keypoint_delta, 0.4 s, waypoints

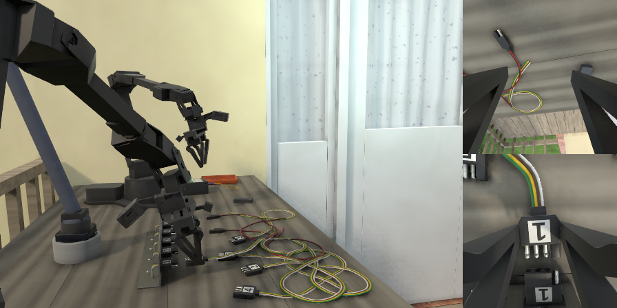R -77 292 670, 25 97 3, 18 -1 -98, 32. L -90 176 1091, 24 97 -2, 10 0 99, 53. Camera 332, 0 14 99, 100 2 0

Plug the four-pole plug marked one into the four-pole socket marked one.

R497504497502500489498500508 L500500500500500496501500504
